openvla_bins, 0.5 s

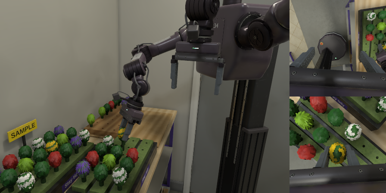R -89 158 835, -36 93 7, -49 -25 84, 36. L 139 -26 572, -2 96 28, -88 -15 46, 110. Base. Camera 546, 2 -96 -28

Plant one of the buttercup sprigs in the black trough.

126 142 132 128 128 128 75 128 128 128 128 128 128 255 128 128 128
